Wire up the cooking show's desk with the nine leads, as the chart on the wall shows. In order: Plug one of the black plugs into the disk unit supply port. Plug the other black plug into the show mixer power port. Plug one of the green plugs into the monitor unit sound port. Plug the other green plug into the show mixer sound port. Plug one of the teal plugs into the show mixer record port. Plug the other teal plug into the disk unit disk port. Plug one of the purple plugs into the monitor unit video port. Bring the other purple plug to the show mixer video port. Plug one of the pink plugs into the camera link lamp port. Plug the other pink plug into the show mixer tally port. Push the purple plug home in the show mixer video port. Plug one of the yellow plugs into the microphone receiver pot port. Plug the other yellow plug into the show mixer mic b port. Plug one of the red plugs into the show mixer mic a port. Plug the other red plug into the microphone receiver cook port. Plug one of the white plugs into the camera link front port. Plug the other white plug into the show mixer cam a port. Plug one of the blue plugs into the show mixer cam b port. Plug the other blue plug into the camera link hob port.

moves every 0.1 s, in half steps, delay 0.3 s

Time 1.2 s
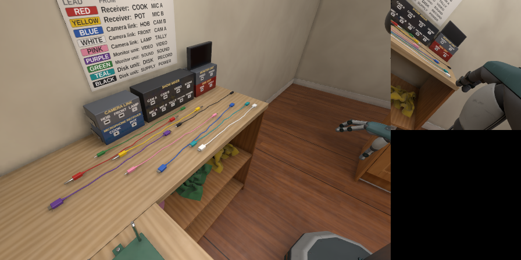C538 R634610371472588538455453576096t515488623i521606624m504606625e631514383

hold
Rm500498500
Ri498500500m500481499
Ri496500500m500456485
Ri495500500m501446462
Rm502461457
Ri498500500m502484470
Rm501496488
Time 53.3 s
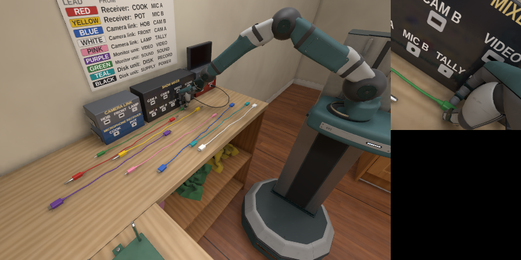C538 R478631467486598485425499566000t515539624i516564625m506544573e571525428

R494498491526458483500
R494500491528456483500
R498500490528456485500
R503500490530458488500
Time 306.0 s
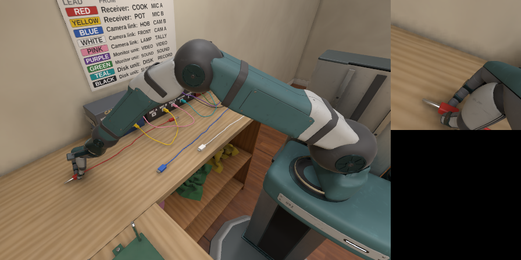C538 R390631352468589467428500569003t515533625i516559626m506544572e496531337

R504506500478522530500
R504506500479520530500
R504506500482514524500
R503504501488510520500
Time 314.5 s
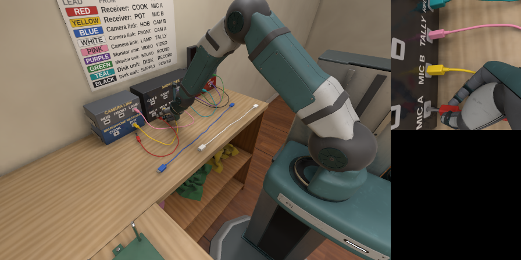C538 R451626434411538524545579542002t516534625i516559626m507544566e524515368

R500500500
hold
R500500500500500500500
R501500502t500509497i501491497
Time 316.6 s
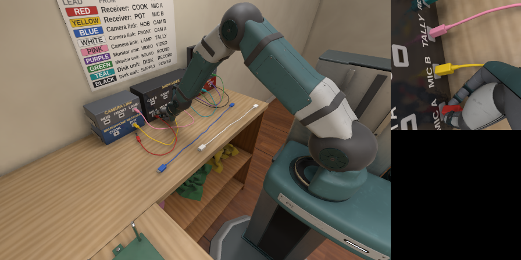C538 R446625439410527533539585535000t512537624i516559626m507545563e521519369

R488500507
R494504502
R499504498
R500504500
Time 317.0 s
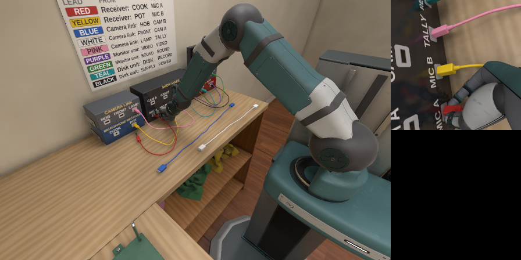C538 R446625439410527533539585536000t511537624i516559626m507545563e521519370

R500504500
hold
hold
Rt504518493i503482493
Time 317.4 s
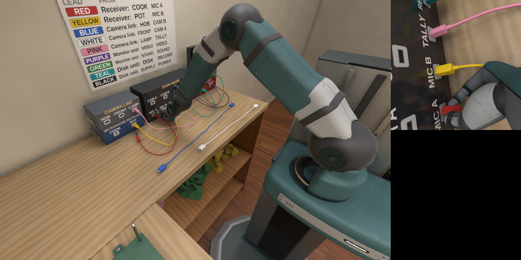C538 R446625439409526533538585536000t512536624i516558626m507545563e521519370

Rt501504499i501496499
Rt500499500i500502500
Rt500497500i499504500
Rt500494500i499507500m500500501
Rt502493500i499507500m500500502
Ri499504500m500499507
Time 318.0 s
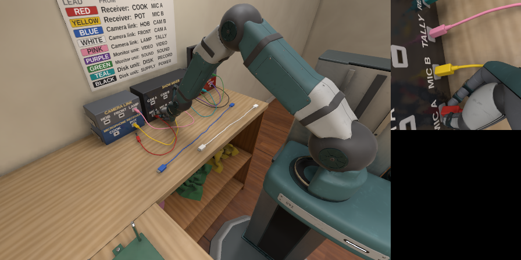C538 R446626439409526533538585536003t512533624i517560626m507545563e521519370

Rt502498500m500499505
R507496497t502498500i500502500
R532486483500502500500m500500502
R552468473502502499500
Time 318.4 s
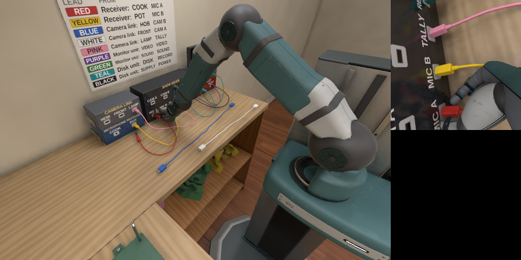C538 R446626439409526533538585536013t514527624i515567626m507544568e521520370

R557436469507496495500m500500502
R544408470513486490500m500500502
R518392476521474483500m500500502
R493398483527462476500m499500502
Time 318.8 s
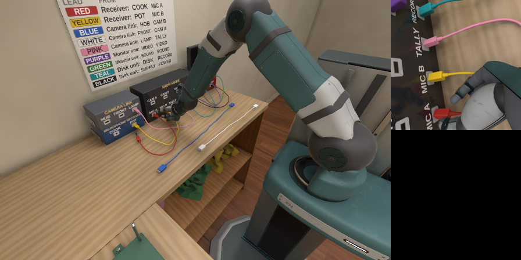C538 R454621435410527534539584537015t515525624i515568626m507543570e524514368

R481434484535452469500m499500502
R476468484541446467500
R476488482543444466500
R475492480544444465500
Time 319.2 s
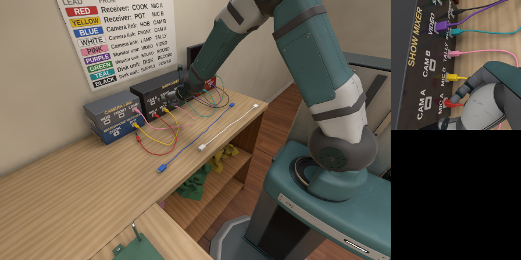C538 R457600430408535519539570559015t515525624i515569626m506543573e535500358

R474494478544444465500
R474496478544444465500
R474496478544446465500
R473496476544446465500
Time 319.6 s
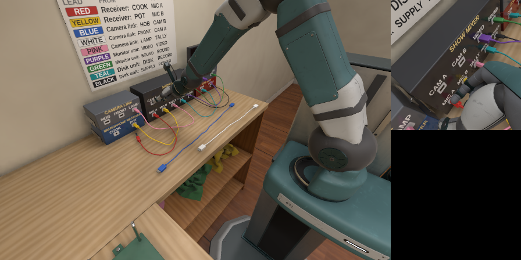C538 R452598425417556497522537590015t515525624i516569626m506543574e536498356

R475496473545446467500
R475496473547446466500
R473496474547446466500
R472496472548446468500
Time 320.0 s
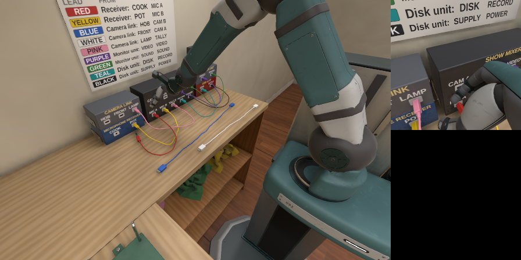C538 R448598420438578490488503599015t515525624i516569626m506543574e534498354

R474498472548448468500
R475498469550448468500
R475500469550448469500
R475500469550448469500
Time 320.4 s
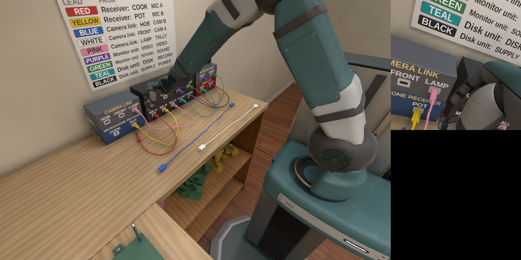C538 R443598415462592500448478583015t515525624i516569626m506543574e533498352

R476500471550448469500
R478500470553450471500
R479502469554450472500
R479510468554450472500
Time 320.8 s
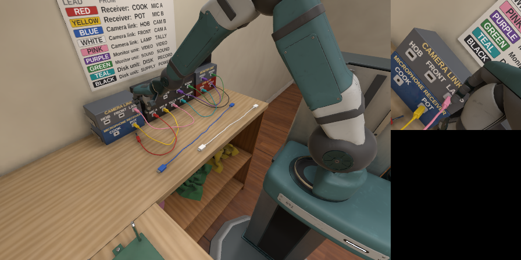C538 R439598410480595525416470545015t515525624i516569626m506543574e530498350

R479528469554452472500
R483554472553456475500
R487590477542464481500
R489610483529474486500
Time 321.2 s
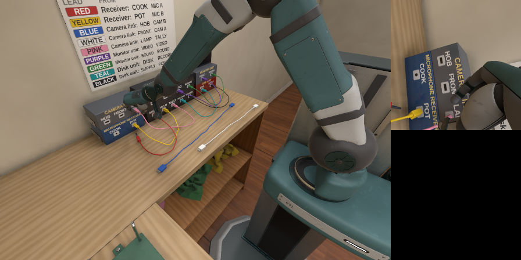C538 R435599405483582554402480500015t515525624i516569626m506543574e528499347

R491596488520484492500
R496566491513490495500
R500532494
hold
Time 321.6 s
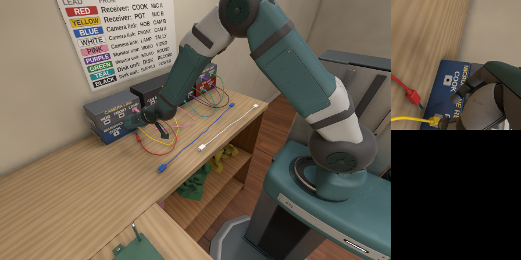C538 R432618402479567571404498473015t515525624i516569626m506543574e518508349

R500498500500500500500
R500498500
R500504500
R499518498
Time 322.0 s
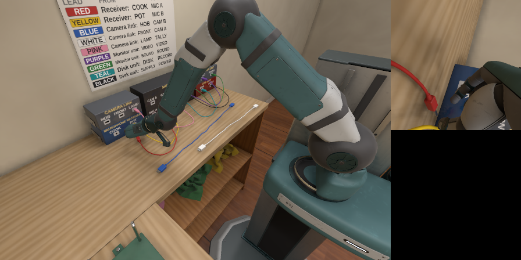C538 R432624401477565573405500470015t515525624i516569626m506543574e513513351

R497530497
R497534497
R499530498
R501518497
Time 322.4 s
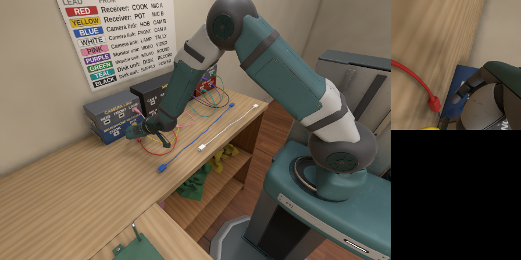C538 R431626401477565573405500470015t515525624i516569626m506543574e512514352

hold
hold
R500500500t500505500i500494500
hold
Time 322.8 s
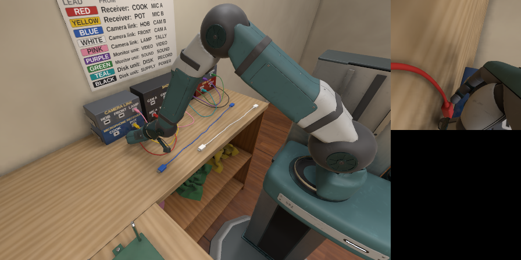C538 R431631401477565573405500470015t515525624i516569626m506543574e510518353

Rt500505500i500494500
Rt500504500i500493500
Rt499504500i500494500
Rt500504500i501493500
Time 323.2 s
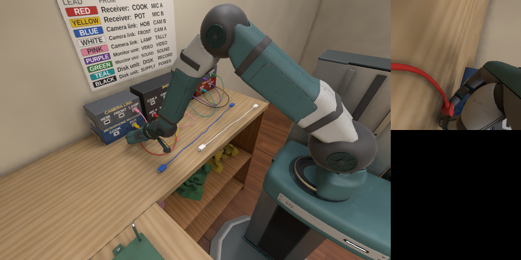C538 R431631401477565573405500470009t515529624i516564626m506543574e510519353

Rt500501500i501497499
Rt501505498i501493497m500500499
Rt501509497i501491496m501500497
Ri501492497
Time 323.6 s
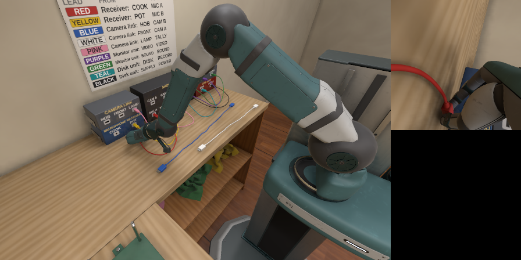C538 R431631401477565573405500470003t515532625i516559627m506543574e510518353

R503500497m500500497
R515500488500498500500m500500497
R527500476m500500497
R538498466500498500500
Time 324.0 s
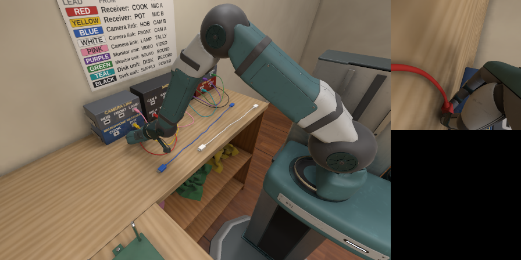C538 R431631401477565573405500470002t516533624i516557625m507543571e510519353

R543500462500498500500m500500497
R535500469500498500500
R524500480500498500500m500500497
R512500491
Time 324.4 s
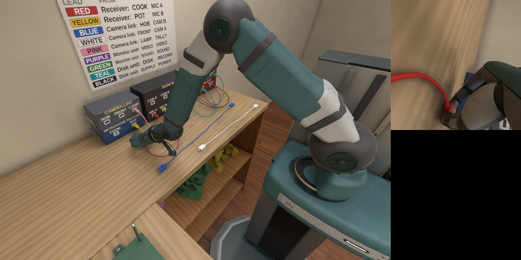C538 R438631395476565572405500468002t516533624i516557625m507544568e511516351

Rm500501497
hold
hold
Rt501510497i502490497
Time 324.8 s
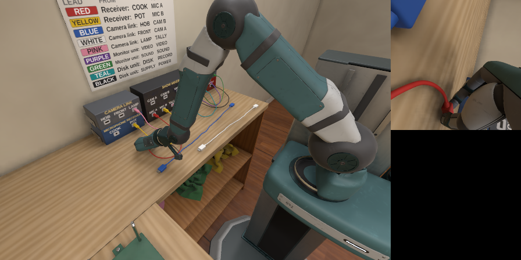C538 R442631391475564572405500467002t516533624i516557625m507544565e512513350

R500494500t501512497i502488497
R500472500i502488496
R500444500
R499414498501498497500
R497398499504496494500
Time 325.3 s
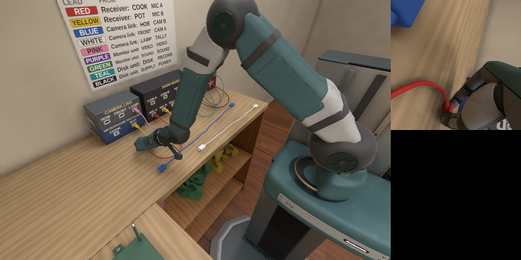C538 R442631391475564572405500467002t516533624i516558626m507545563e513513349

R488396498506492489500
R480408497509488484500
R471444496513482478500
R465480494517476472500
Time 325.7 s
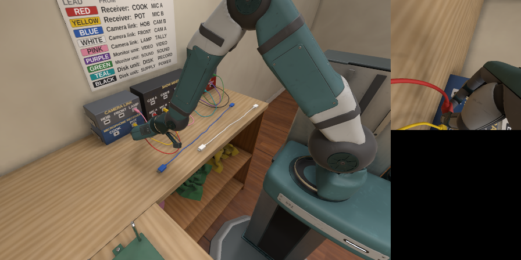C538 R441614391475564573406502466002t516533624i516557626m507545563e522502345

R463498493518472469500
R463500493518472469500
R463500493516470470500
R463508493515470473500
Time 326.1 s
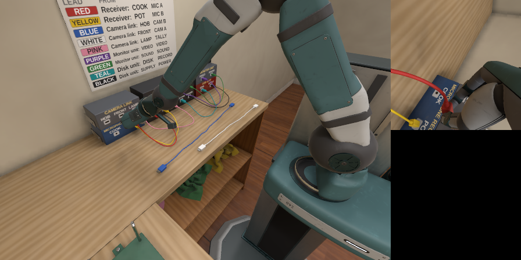C538 R436602390475561575413520455002t516533624i516557626m507545563e528497340

R467534493514474475500
R473566496510478481500
R480590497506486487500
R484598502504492494500
